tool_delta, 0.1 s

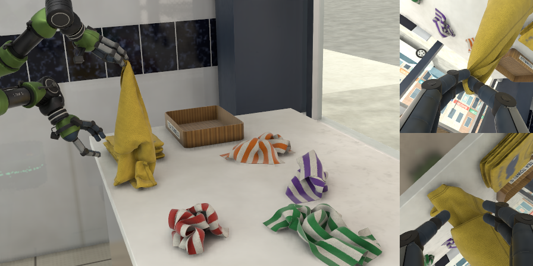R -353 512 1533, 61 67 42, 1 -54 84, 50, tips 0 -34 146, 12 33 147, -12 33 147. L -252 245 1533, 79 58 20, -51 43 75, 0, tips 0 6 146, 12 -3 147, -12 -6 148. Base. Camera 644, -2 30 95, 100 5 0

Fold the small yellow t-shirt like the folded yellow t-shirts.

R500500500500500500499t500500500i500500500m500500500 L499500501506491476500t500474484i500519489m500521489 B500500500
